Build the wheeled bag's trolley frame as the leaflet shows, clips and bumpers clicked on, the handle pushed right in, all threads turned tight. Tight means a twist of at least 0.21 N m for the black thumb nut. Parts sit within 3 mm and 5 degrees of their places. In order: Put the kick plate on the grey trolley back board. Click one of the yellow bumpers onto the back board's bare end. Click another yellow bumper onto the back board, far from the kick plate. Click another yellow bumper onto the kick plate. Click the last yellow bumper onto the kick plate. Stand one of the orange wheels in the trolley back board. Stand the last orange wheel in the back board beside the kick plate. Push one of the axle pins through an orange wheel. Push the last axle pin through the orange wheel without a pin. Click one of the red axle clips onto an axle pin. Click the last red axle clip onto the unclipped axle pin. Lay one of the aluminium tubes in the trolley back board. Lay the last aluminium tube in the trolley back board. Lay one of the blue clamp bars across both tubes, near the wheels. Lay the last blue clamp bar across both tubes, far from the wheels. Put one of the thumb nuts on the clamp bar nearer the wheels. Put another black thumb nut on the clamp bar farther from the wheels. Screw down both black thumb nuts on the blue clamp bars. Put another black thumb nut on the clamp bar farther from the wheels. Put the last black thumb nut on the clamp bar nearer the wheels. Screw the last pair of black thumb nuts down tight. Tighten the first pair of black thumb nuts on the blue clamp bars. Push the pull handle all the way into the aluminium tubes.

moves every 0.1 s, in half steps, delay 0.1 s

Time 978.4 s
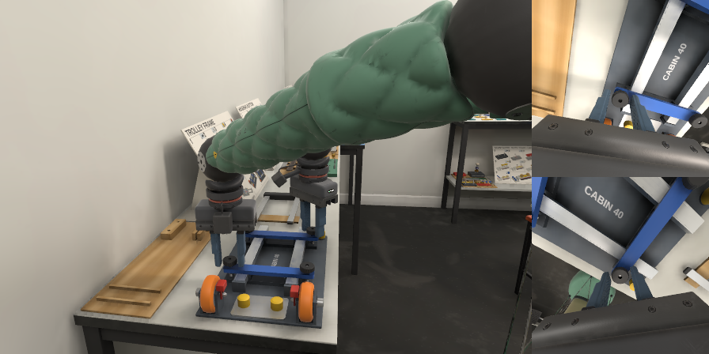C517 R520594448500600500434500575035e572525562 L474594416500600500600500501035e545494320

L502496500500472502500
hold
R502498502500500500465 L502496502500500500465
hold
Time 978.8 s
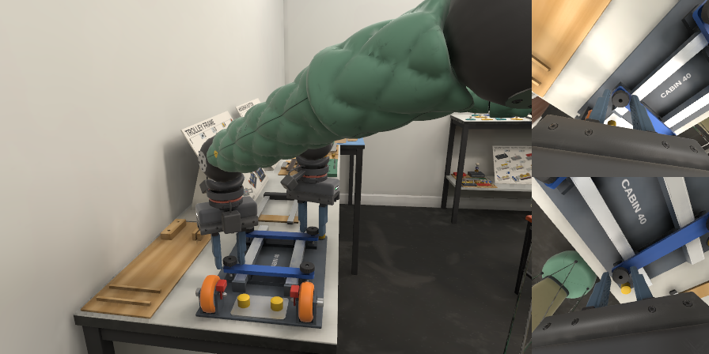C517 R520593448500600500414500550035e572524562 L474594415500600500595500533035e546492320

hold
hold
R502496502500508502500 L502496500500508500500
R502496502500546502500 L502498500500548500500
